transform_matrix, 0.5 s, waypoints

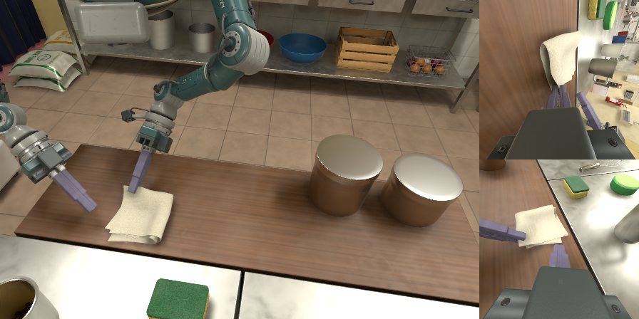R 427 16 895, 29 67 -68, 92 -39 0, 0. L 353 81 879, 77 -21 -60, 62 0 79, 2. Camera 776 370 1432, -70 -9 -70, -15 99 3
right matrix: 0.269 0.920 0.285 0.427 0.629 -0.392 0.671 0.016 0.729 -0.001 -0.685 0.895; gripper: 0.000
left matrix: 0.161 0.616 0.771 0.353 0.979 0.002 -0.205 0.081 -0.128 0.788 -0.603 0.879; gripper: 0.002

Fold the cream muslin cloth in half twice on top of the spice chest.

right gripper: 0.004
left matrix: 0.068 0.637 0.768 0.374 0.981 0.098 -0.168 0.085 -0.182 0.764 -0.618 0.906; gripper: 0.000
